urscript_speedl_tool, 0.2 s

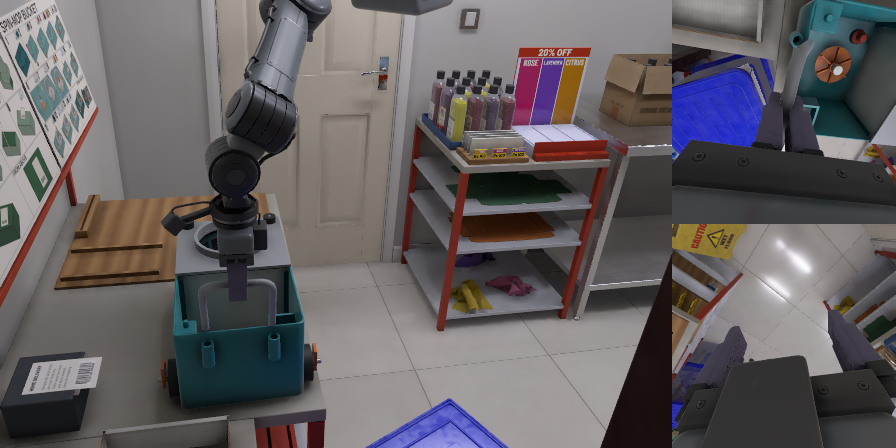R -105 410 2061, 0 100 0, 48 0 88, 94. L -132 529 747, -1 100 1, -17 -1 99, 10. Base. Camera 795, 2 48 88, 100 -4 0

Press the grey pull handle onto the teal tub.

speedl(in_tool([0.000, 0.000, 0.000, 0.00, 0.00, 0.00]), a=5) # right
rq_move(0) # right
speedl(in_tool([0.007, -0.017, -0.078, 0.04, -0.03, 0.05]), a=5) # left
rq_move(255) # left
set_base([0.001, 0.000, -0.01])
